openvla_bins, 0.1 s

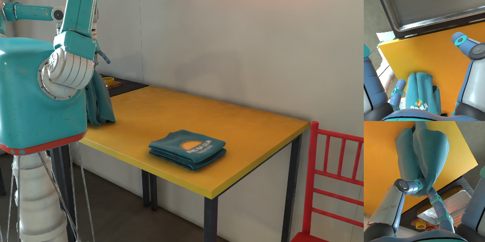R -362 -203 1417, -7 90 42, -79 -31 53, 3, tips 0 -6 123, 96 0 108, 0 10 122, -97 0 108. L -511 -258 1618, 1 93 36, 13 -35 93, 100, tips 0 57 123, 96 0 108, 0 -56 123, -96 0 108. Base. Camera 534, -1 -93 -36

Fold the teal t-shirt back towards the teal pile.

131 134 127 130 128 129 0 128 128 128 128 128 128 128 128 128 128 128 128 128 128 128 128 128 128 203 128 128 128 128 128 128 128 128 128 128 128 128 128 128 128
